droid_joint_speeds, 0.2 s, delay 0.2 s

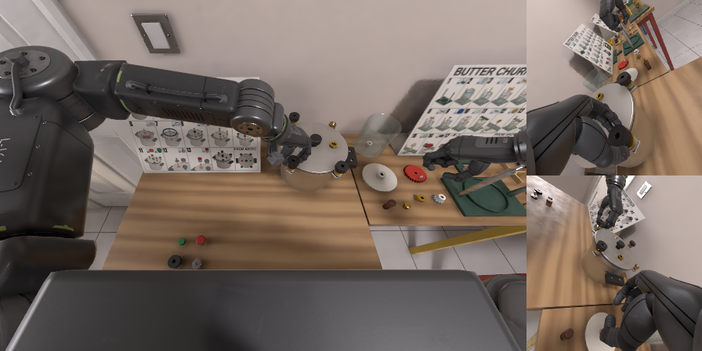R joints 75 111 -72 122 121 -62 -44, 336 -395 202, 0 0 -100, 65 76 0, 8, tips 15 25 91, 14 54 92, 5 36 62, -8 33 55, -18 33 50. L joints 99 24 -97 119 74 -52 37, 395 -79 174, 0 0 -100, -40 91 0, 26, tips 12 -21 104, 20 -59 105, 5 -59 105, -9 -36 47, -18 -35 42. Torso joints 733. Base. Head 0 58. Camera 121 -2 538, 53 0 -85, 0 -100 0

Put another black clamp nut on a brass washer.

[0.00, -0.01, 0.00, 0.00, 0.00, 0.00, 0.00, 0.90, 0.000, 0.000, 0.000, 0.000, 0.000, 0.000, 0.000, 0.000, 0.000, 0.000, 0.000, 0.000, 0.000, 0.000, 0.000, 0.00, -0.01, 0.00, -0.01, 0.00, 0.00, -0.01, 0.87, 0.005, -0.014, -0.002, 0.000, 0.000, 0.000, 0.000, 0.006, 0.002, 0.000, 0.000, 0.000, 0.000, 0.000, 0.000, 0.000, 0.000, 0.000, 0.00, 0.00, 0.00]
